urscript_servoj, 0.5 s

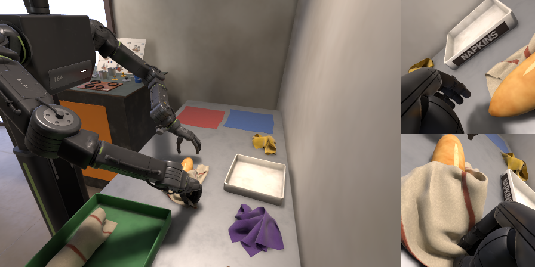R joints 60 22 -95 48 120 -36 -69, 578 -97 814, 1 2 -100, 34 94 2, 1, tips 12 28 105, 18 42 105, 3 42 105, -11 38 102, -23 40 92. L joints 39 37 -76 101 4 -70 84, 505 134 853, 10 1 -99, -98 -14 -10, 67, tips 12 1 104, 18 -80 105, 3 -79 105, -11 -79 102, -23 -79 90. Torso joints 830. Base. Camera 755 -643 1383, -22 85 -48, 97 26 3
servoj([1.0514, 0.3847, -1.6602, 0.8446, 2.1009, -0.6291, -1.2023]) # right
rq_move(251) # right
set_thumb([0.012, 0.028, 0.105]) # right
set_index([0.018, 0.042, 0.105]) # right
set_middle([0.003, 0.042, 0.105]) # right
set_ring([-0.011, 0.038, 0.102]) # right
set_little([-0.023, 0.040, 0.092]) # right
servoj([0.6850, 0.6472, -1.3345, 1.7647, 0.0672, -1.2166, 1.4581]) # left
rq_move(42) # left
set_thumb([0.012, 0.001, 0.104]) # left
set_index([0.018, -0.080, 0.105]) # left
set_middle([0.003, -0.079, 0.105]) # left
set_ring([-0.011, -0.079, 0.102]) # left
set_little([-0.023, -0.079, 0.090]) # left
set_torso([0.830])
set_base([0.000, 0.000, 0.0000])

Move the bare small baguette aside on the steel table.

servoj([1.0475, 0.3803, -1.6582, 0.8346, 2.1027, -0.6308, -1.2083]) # right
rq_move(255) # right
set_thumb([0.015, 0.050, 0.096]) # right
set_index([0.017, 0.032, 0.101]) # right
set_middle([0.004, 0.036, 0.102]) # right
set_ring([-0.011, 0.039, 0.102]) # right
set_little([-0.023, 0.041, 0.092]) # right
servoj([0.6922, 0.5432, -1.3672, 1.8015, -0.0989, -1.3326, 1.5128]) # left
rq_move(40) # left
set_ring([-0.011, -0.080, 0.102]) # left
set_little([-0.023, -0.081, 0.089]) # left
